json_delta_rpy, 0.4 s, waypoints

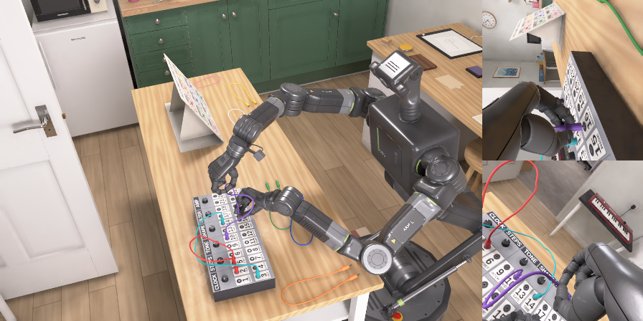R 698 -3 205, 0 1 -100, 98 18 0, 0, tips 18 40 107, 19 51 108, 7 45 63, -10 43 56, -22 41 51. L 655 -12 88, 71 -14 -69, 5 99 -15, 2, tips 14 -36 124, 25 -55 126, 6 -52 126, -10 -43 56, -22 -42 51. Base. Camera 915 1067 1213, -20 -75 -63, -95 30 -6

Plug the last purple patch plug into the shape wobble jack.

{"right": {"position": {"x": 0.3, "y": 0.1, "z": 0.2}, "grip": 0.01, "thumb": {"thumb_x": 2.8, "thumb_y": 21.6, "thumb_z": -15.7}, "index": {"index_x": 5.2, "index_y": -18.8, "index_z": -15.4}, "middle": {"middle_x": 0.0, "middle_y": -0.2, "middle_z": 0.7}, "ring": {"ring_x": -0.2, "ring_y": 0.3, "ring_z": -0.2}, "little": {"little_x": 0.4, "little_y": 0.0, "little_z": -0.1}}, "left": {"position": {"x": -0.2, "y": 0.1, "z": -0.8}, "rotation": {"roll": 0.2, "pitch": 0.3, "yaw": 0.0}, "grip": 0.00, "thumb": {"thumb_x": 1.9, "thumb_y": -11.0, "thumb_z": -4.0}, "index": {"index_x": -3.0, "index_y": 6.1, "index_z": -3.0}, "middle": {"middle_x": -1.0, "middle_y": 3.0, "middle_z": -3.0}, "ring": {"ring_x": 0.0, "ring_y": 1.0, "ring_z": 2.0}, "little": {"little_x": 0.0, "little_y": 1.0, "little_z": 1.0}}}
